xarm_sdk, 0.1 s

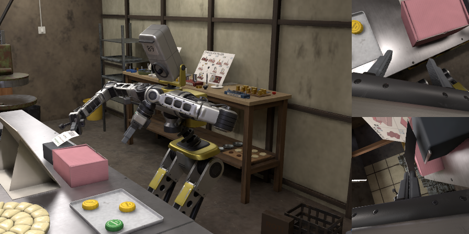R 458 -245 122, 52 85 -7, -13 0 -99, 0. L 418 214 195, 47 -33 -82, -57 -82 0, 75. Base. Camera 1215 1656 703, -57 -78 -25, -81 59 0
right.set_servo_cartesian([458.2, -244.8, 121.8, -93.9, 6.2, -32.0])
right.set_gripper_position(0)
left.set_servo_cartesian([417.7, 213.5, 195.0, 179.9, -35.1, -35.0])
left.set_gripper_position(579)
base.move(0.0, 0.0, 0.0)

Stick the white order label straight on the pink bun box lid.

right.set_servo_cartesian([463.8, -225.5, 158.8, -93.9, 7.6, -32.0])
base.move(0.1, 0.0, 0.0)
